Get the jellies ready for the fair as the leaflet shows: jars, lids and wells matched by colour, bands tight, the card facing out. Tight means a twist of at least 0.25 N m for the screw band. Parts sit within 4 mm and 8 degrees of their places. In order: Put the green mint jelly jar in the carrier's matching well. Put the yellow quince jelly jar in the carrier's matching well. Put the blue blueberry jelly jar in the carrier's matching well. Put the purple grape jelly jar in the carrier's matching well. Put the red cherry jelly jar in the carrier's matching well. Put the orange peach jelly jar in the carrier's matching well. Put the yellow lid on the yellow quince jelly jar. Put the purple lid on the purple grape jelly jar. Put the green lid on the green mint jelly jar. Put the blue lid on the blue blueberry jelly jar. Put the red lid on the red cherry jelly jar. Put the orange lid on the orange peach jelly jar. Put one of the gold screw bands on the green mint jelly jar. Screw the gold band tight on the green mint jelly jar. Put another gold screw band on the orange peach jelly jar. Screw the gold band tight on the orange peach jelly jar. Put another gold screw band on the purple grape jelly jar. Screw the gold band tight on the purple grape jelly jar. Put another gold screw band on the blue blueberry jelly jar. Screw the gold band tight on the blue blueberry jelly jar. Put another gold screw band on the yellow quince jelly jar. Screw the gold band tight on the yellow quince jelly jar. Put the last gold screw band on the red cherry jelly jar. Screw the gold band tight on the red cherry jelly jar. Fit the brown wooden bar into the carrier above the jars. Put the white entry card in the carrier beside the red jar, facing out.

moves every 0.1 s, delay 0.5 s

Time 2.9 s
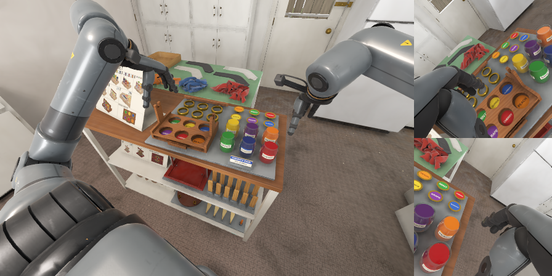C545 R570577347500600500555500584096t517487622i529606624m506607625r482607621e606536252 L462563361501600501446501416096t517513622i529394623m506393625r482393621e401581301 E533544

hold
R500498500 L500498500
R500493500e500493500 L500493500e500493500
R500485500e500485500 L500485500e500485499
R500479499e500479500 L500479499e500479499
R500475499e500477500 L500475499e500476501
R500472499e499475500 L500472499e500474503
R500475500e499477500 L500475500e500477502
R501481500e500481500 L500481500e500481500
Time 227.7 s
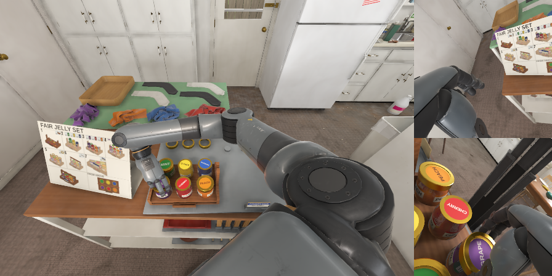C547 R454643324500600500553500415068t516504623i527588624m506589624r486543556e522576333 L362562242500600501558501419096t517513622i529394623m506393625r482393621e395580163 E465546

Rr500499505
hold
Rr500500502
Rt500503500i500496500m500497500
Rt500506500i499494500m500495500r500500501
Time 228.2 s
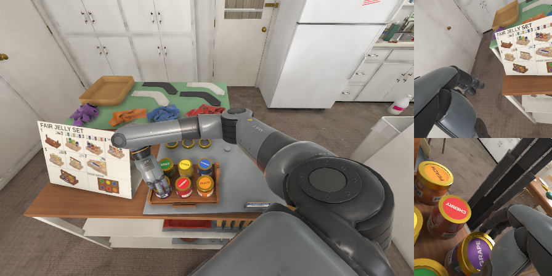C547 R453643324500600500553500415071t516503623i528590624m506591624r487541561e521576333 L362562242500600501558501419096t517513622i529394623m506393625r482393621e395580163 E465546

R500500500500501500500t500501500m500495500
R500500500500504500500t500501500i500499500m500500501
R500501500500508500500t500513500i500494500m500496500r500500499
R500503500500513500500t501526498i499488499m500490498r500500497
R500505500500520500500t503534496i499484499m500485497
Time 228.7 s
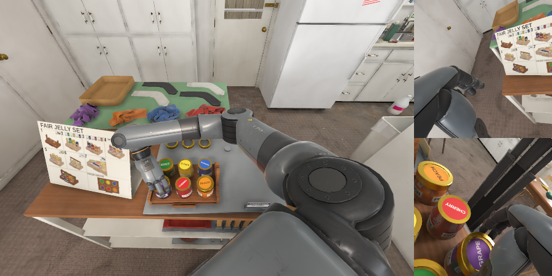C547 R453643323500600500553500415070t517503623i527589624m506590624r487540566e521577333 L362562242500600501558501419096t517513622i529394623m506393625r482393621e395580163 E465546

R501506499500532500500t503530497m500487498r500500497
R501504499500544500500t503526497i499485499m500488498r500500497 L500500500
R501504500499550500500t502523498i499487500m500490499r500500497
R501504501499551500500t502521499i499489500m500491499r500500497
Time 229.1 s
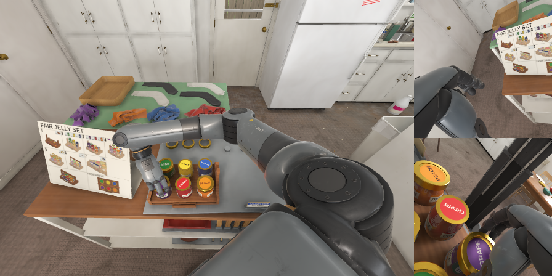C547 R453643324500600500548500412065t516505623i527586624m506587625r487540567e522577333 L362562242500600501558501419096t517513622i529394623m506393625r482393621e395580163 E465546

R501504501500550500500t502519499i499490500m500492499r500500497
R501504501500550500500
R501504501500550501500t503519499r500501498
R502504501500551501500r500501498
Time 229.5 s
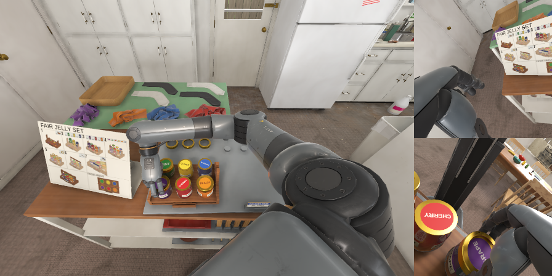C547 R453644324500600501504501400062t516506624i527585624m506585624r487540563e533579334 L362562242500600501558501419096t517513622i529394623m506393625r482393621e395580163 E465546

R502503500500537501500
R501503499500516500500i499489499r500501499
R500503499500504500500
hold
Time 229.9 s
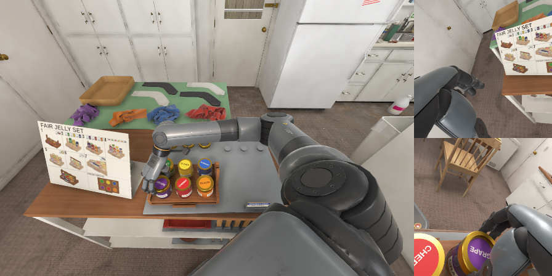C547 R453644324501600500435501424063t516507623i527585625m506586624r487540559e552580333 L362562242500600501558501419096t517513622i529394623m506393625r482393621e395580163 E465546

R500500500t502518499i499490500m500492499
Rt501509500i500495500m500496500
R500500499500499500500t500499500i500499500m500499500 L500500501
R500499499500496500500i500501500m500501500
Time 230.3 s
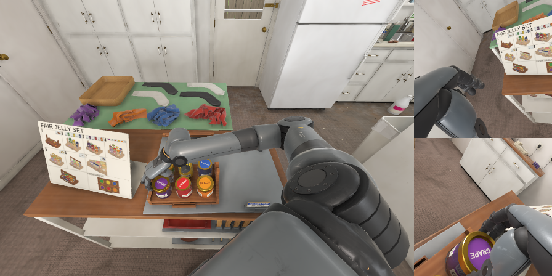C547 R453644324500600500405500467063t516506624i527585625m506586624r487542557e563581330 L362562241500600501558501419096t517513622i529394623m506393625r482393621e395580163 E465546

R500497500500493500500t500499500i500502500m500502500
R501497500500482500500t500499500i500502500m500502500
R501499500500467500500t500497500i500503500m500503500
R500500500500457500500t500498500
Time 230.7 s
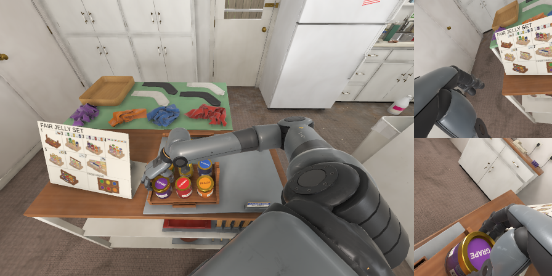C547 R453644324500600500405500468064t516506623i527585624m506586625r487542557e563581329 L362562241500600501558501419096t517513622i529394623m506393625r482393621e395580163 E465546

R499499500500454500500t500499500
R499499500499454500500i500501500r500499502
R500499500499454499500t500501500r500499505
R500499500500454499500r500499505
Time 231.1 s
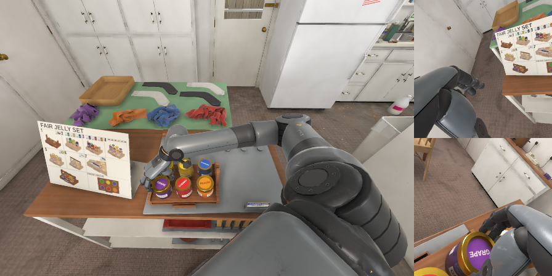C547 R454643324500600500414500449069t516504623i527588624m506588625r487542557e561580331 L362562242500600501558501419096t517513622i529394623m506393625r482393621e395580163 E465546

R500500499500454499500t501501500r500499506
R500500500500454499500r500499505
R500500500501455500500
R500500500501467500500r500500502e474493497
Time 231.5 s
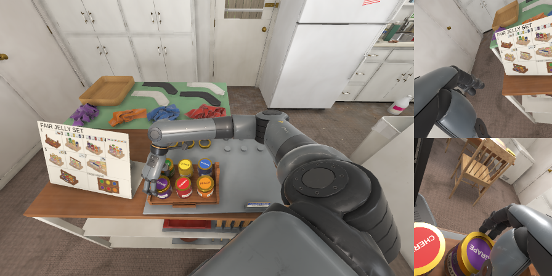C547 R453643323499600500466499406072t516502623i528590625m506590625r487542558e546579334 L362562242500600501558501419096t517513622i529394623m506393625r482393621e395580163 E465546

R500500500501484499500
hold
hold
Rt500501500i500499500m500499500
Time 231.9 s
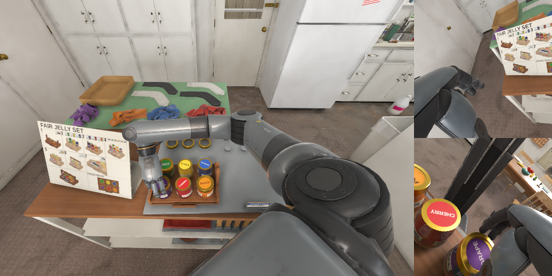C547 R453643323499600499534499406071t517503623i528590625m506590625r487540565e528579333 L362562242500600501558501419096t517513622i529394623m506393625r482393621e395580163 E465546

R500499500500501500500t500506500i499494500m500495500
hold
R500499500500503500500t500501500m500495500
R501500500500507500500t500513500i500494500m500496499r500500499
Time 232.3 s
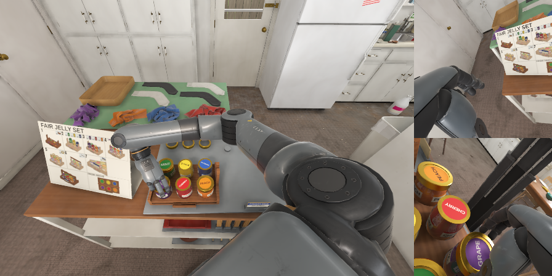C547 R453643323500600500554500416071t517503623i528590625m506590625r487540566e521577333 L362563242500600501558501419096t517513622i529394623m506393625r482393621e395580163 E465546

R501503500500512500500t501525498i499489500m500491498r500500497
R501505500500516500500t502532496i499486499m500488498
R501506500500527500500t503529497r500500497
R501506499500540500500t504527497i499486499r500500497
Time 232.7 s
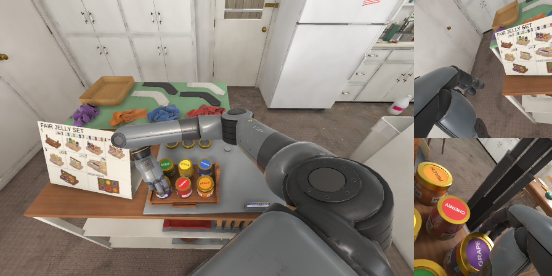C547 R453643323500600500553500415065t517505623i527587624m506586625r487540566e522577333 L362563242500600501558501419096t517513622i529394623m506393625r482393621e395580163 E465546

R501504500500548500500t504523498i499488500m500490499r500500497
R501504500500550500500t504521498i499490500m500492499r500500497
R501504501500551500500t503519499i499491500m500493499r500500497
R501505500500551500500t503517499
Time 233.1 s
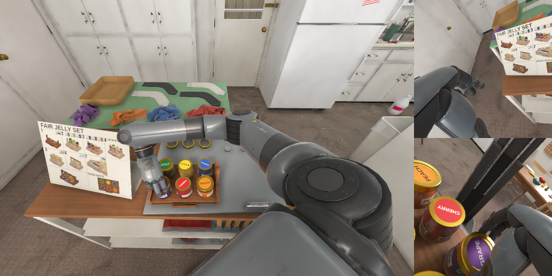C547 R453644324500600500534500406062t515507623i527586624m506585624r487540564e525578333 L362563242500600501558501419096t517513622i529394623m506393625r482393621e395580163 E465546

R501504500500551500500t502516499i499491500m500493500r500501498
R502504500500551501500m500494500
R501504500500544501500r500501499
R501503499500525501500r500501499
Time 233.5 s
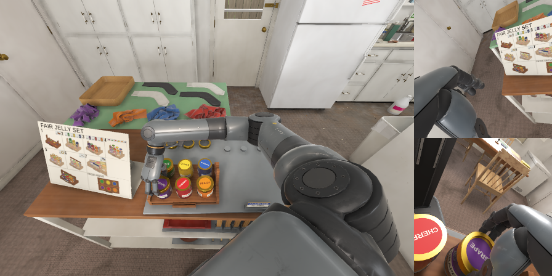C547 R453644324500600501465501406062t516507623i527586624m506585624r487540560e541581334 L362563242500600501558501419096t517513622i529394623m506393625r482393621e395581163 E465546

R501503500500508500500
R500503500
hold
R500500500t502511500i499494500m500495500
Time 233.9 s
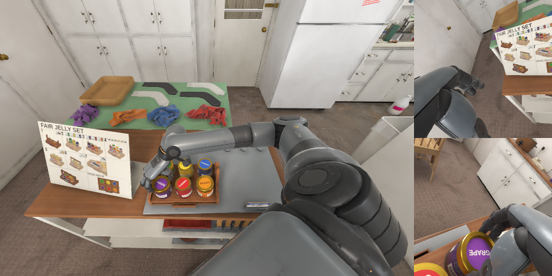C547 R453644324500600500410500456063t517507623i527586624m506586624r487541558e559581331 L362563242500600501558501419096t517513622i529394623m506393625r482393621e395580163 E465546

R500501500500499500500t500503500i500499500m500499500
R500501500500498500500t500499500i500501500m500501500
R501500500500495500500t500499500i500502500m500502500
R501500500500487500500t500499500i500502500m500502500
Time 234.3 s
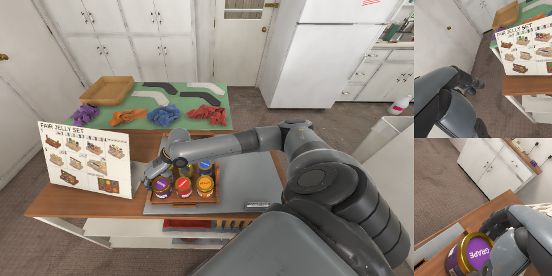C547 R453644324500600500405500469063t516507623i527586625m506586624r487542557e564583329 L362563242500600501558501419096t517513622i529394623m506393625r482393621e395580163 E465546

R500500500500472499500t500498500i500502500m500503500
R500500500500460499500t500497500i500502500m500503500
R500499500500455500500r500500501
R499499500499454500500t500499500m500501500r500499505
R499499499499453500500r500499505
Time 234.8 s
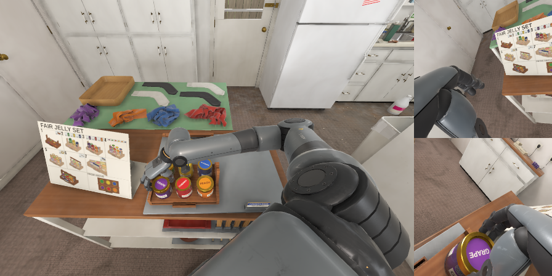C547 R453644323500600500406500466066t517505623i527588624m506587625r487542557e563582329 L362563242500600501558501419096t517513622i529394623m506393625r482393621e395580163 E465546

R500499499500453500500t500501500r500499505
R500499500500453499500r500499505
R500500500500454499500r500499504
R500500500500454499500r500500503
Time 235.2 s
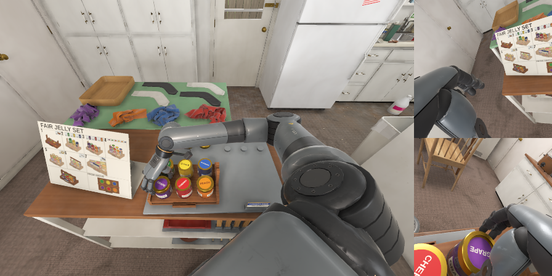C547 R454644324500600501436500423072t517502623i528590625m506591625r487542557e553580333 L362563242500600501558501419096t517513622i529394623m506393625r482393621e395580163 E465546

R500500500501460499500
R500500500501477499500
hold
hold
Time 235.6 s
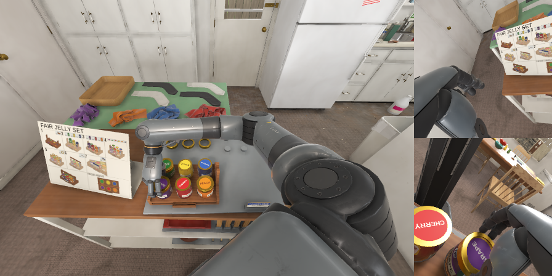C547 R453643323499600500502500400072t517503623i528591625m506591625r487540564e534580334 L362563242500600501558501419096t517513622i529394623m506393625r482393621e395580163 E465546

hold
R500499500t500505500i500495500m500496500
Rt500506500i499494500m500495500
R500499500500502500500t500502500i499494500m500495500
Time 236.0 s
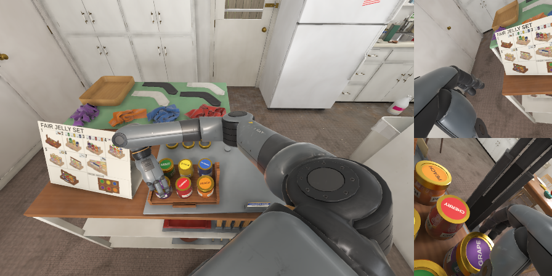C547 R454644323500600499553500415072t517503623i528591625m506591625r487540566e522579332 L362563242500600501558501419096t517513622i529394623m506393625r482393621e395580163 E465546

R500499500500506500500t500504500i500499500m500499500
R500500500500509500500t501516500i500494500m500495499r500500498
R500503500500514500500t502527498i499488500m500489498r500500497
R500506499500522500500t502529497i499486500m500487498
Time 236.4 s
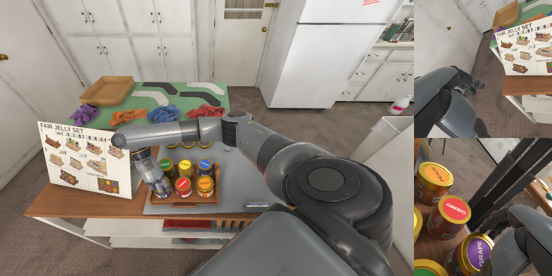C547 R453643323500600500554500416070t517504623i527589625m506590625r487540566e521579332 L362563242500600501558501419096t517513622i529394623m506393625r482393621e395580163 E465546

R501506499500535500500i499485499m500486498r500500497
R501506500500546501500t502526497i499486499m500488498r500500497
R501505500500549501500t502525497i499487499
R501504501500550500500t502523498i499489500m500490499r500500497
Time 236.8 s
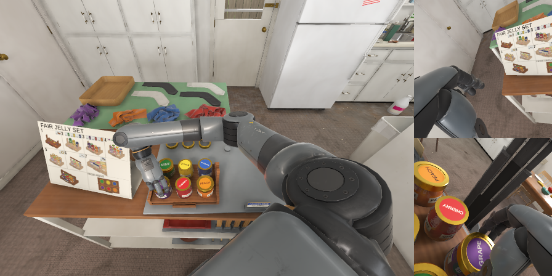C547 R453643324501600500547500412064t516506623i527587624m506587625r487540566e523579332 L362563242500600501558501419096t517513622i529394623m506393625r482393621e395580163 E465546

R500504501500551500500t502522498i499490500m500491499
R500504501500551500500t502520499r500501497
R501505501500550500500t502519499
R501504501500549500500r500501498
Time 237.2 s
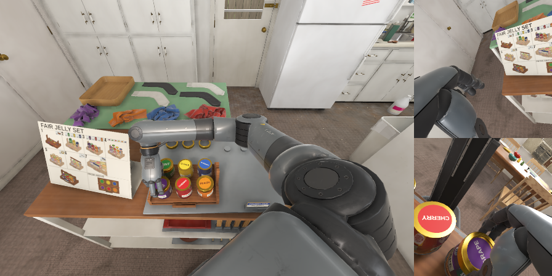C547 R453644324500600500499500400062t516507624i527585625m506586624r487541562e534582333 L362563242500600501558501419096t517513622i529394623m506393625r482393621e395581163 E465546

R501503501500534500500r500501499
R500503500500513501500t502520498r500501499
hold
hold
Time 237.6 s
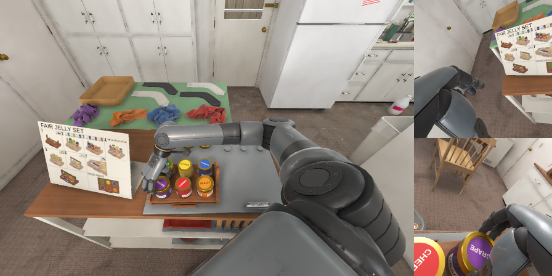C547 R453644324500600500431500428063t516507624i527586625m506586624r487541559e554584331 L362563242500600501558501419096t517513622i529394623m506393625r482393621e395580163 E465546

R500501500t502518499i499491500m500492500
R501501501501498499500t501507500i500496500m500497500
R501501501501495499500t500499500i500501500m500500499
R501501500500490500500m500501500
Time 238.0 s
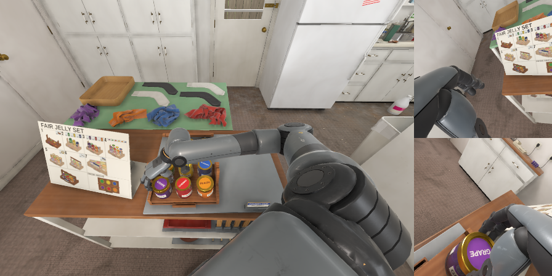C547 R453644324499600499405499468063t516507624i527586625m506586624r486542557e564585328 L362563242500600501558501419096t517513622i529394623m506393625r482393621e395580163 E465546

R501501500500476500500t499498500i500501500m500501500
R500501500500462499500t499498500i500502500m500502500
R499500501500455499500t500497500i500502500m500502500
R499499500499454500500t500498500m500502500
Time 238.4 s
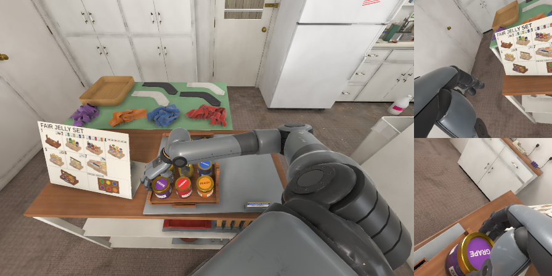C547 R453644323500600500406500467063t517507623i527586625m506587625r486543557e564585328 L362563242500600501558501419096t517513622i529394623m506393625r482393621e395580163 E465546

R500498499499453500500
R500499499500454500500
R500499500500454500500r500499504
R500499500500453499500r500498506
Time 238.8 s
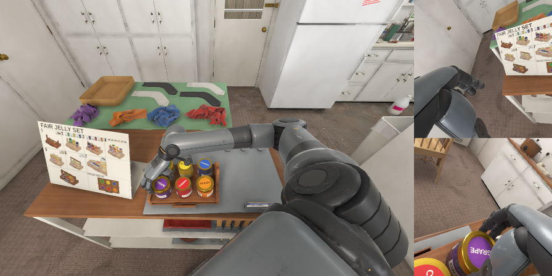C547 R453644324500600501422500437068t517505623i527589625m506589624r486543557e557583331 L362562242500600501558501419096t517513622i529394623m506393625r482393621e395580163 E465546

R499500500500454499500r500498507
R499500500500457499500r500499505
R500499500501473499500r500500504
hold
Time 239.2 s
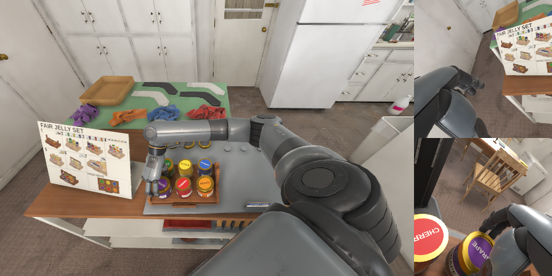C547 R454644323499600500480500402071t517503623i528590625m506591624r486543557e540582333 L362563242500600501558501419096t517513622i529394623m506393625r482393621e395580163 E465546

hold
R501500500500500500500t500501500r500500501
hold
Rt500503500i500497500m500497500
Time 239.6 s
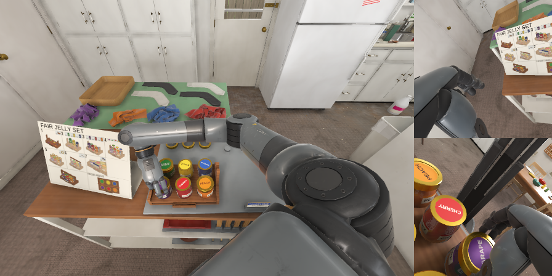C547 R453644323500600499546499411072t517503623i528590625m506591624r487540564e524580332 L362563242500600501558501419096t517513622i529394623m506393625r482393621e395580163 E465546

Rt500509500i499491500m500491500
R500499500500501500500t500502500i500499500m500499500
R500499500500504500500t501510500i500497500m500497500r500500499
R500502500500508500500t501522499i499491500m500492499r500500497
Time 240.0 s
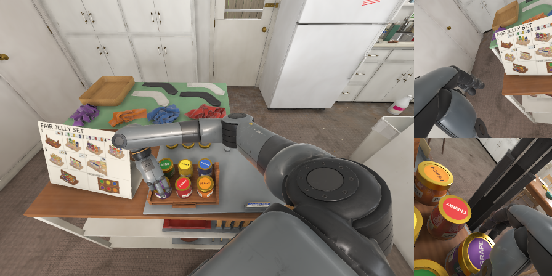C547 R453644324500600500553500415071t517503623i528590625m506591624r487540566e522580331 L362563242500600501558501419096t517513622i529394623m506393625r482393621e395580163 E465546

R500508500500514500500t502533496i499484500m500485498
R500513499500520500500r500500497
R501513499500530500500t503533494i499481498m500483497r500500497
R501510500500539500500i499483498m500484497r500500497
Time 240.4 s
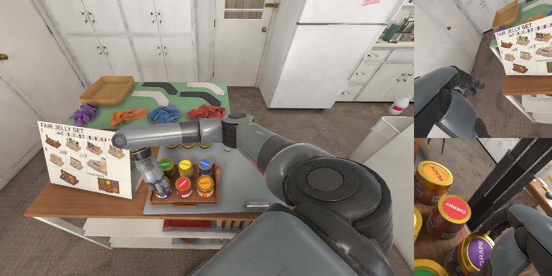C547 R453644324500600500553500415065t516505623i527587625m506587624r487540567e522580332 L362563242500600501558501419096t517513622i529394623m506393625r482393621e395580163 E465546

R501509500500544500500m500485498r500500497
R501509501499545500500
R501509501499545500500r500501497
R500509501500544500500
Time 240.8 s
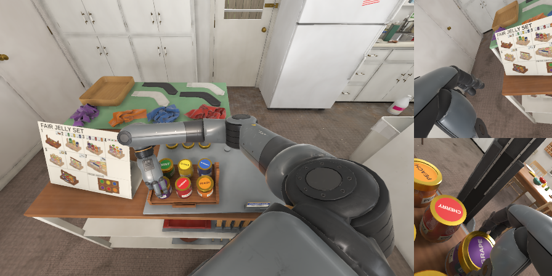C547 R453645324500600500535500406062t516508624i527587625m506586624r487540564e525582332 L361563242500600501558501419096t517513622i529394623m506393625r482393621e395581163 E465546

R500509501500540500500
R500510501499535500500i499483499r500501498
R500510501499533500500
R500510501499530500500
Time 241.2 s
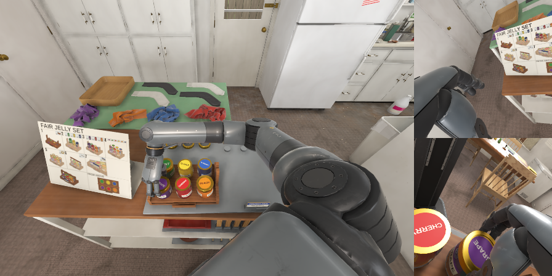C547 R453645324500600500473500404062t516508623i527586624m506586624r487540560e541585332 L361563242500600501558501419096t517513622i529394623m506393625r482393621e395581163 E465546

R500509501500519500500
hold
hold
R500509502499502499500
